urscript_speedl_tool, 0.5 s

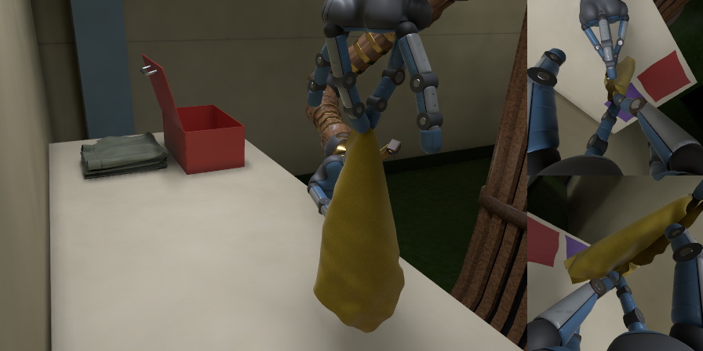R 139 336 618, -13 9 -99, -99 -1 13, 0, tips 0 -3 181, 116 0 177, 1 11 184, -116 0 177. L 133 147 570, 0 100 0, 89 0 46, 0, tips 0 9 182, 115 0 177, -7 -6 181, -116 0 177. Base. Camera 575, 1 38 93, 100 -2 0

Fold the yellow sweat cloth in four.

speedl(in_tool([-0.009, 0.021, -0.035, 0.10, -0.15, -0.06]), a=5) # right
rq_move(255) # right
set_thumb([0.000, 0.000, 0.000]) # right
set_index([0.000, 0.000, 0.000]) # right
set_middle([0.000, 0.000, 0.000]) # right
set_ring([0.000, 0.000, 0.000]) # right
speedl(in_tool([0.017, -0.004, 0.015, -0.01, 0.00, 0.55]), a=5) # left
rq_move(255) # left
set_thumb([0.000, 0.000, 0.000]) # left
set_index([0.000, 0.000, 0.000]) # left
set_middle([0.000, 0.000, 0.000]) # left
set_ring([0.000, 0.000, 0.000]) # left
set_base([0.000, 0.000, 0.000])
